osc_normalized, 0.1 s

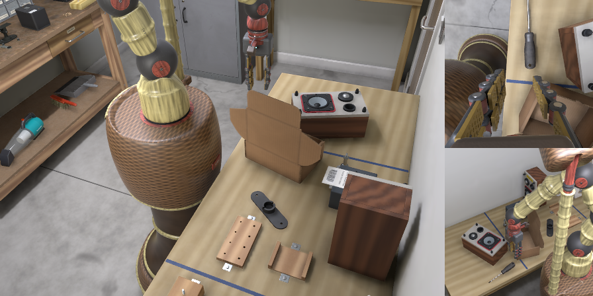R 274 232 186, 0 0 -100, 99 14 0, 43. Base. Camera 692 -876 935, -35 66 -66, 91 41 -7

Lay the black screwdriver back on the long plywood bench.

[-0.008, -0.008, 0.017, 0.000, 0.000, 0.000, 0.35, 0.000, 0.000, 0.000]
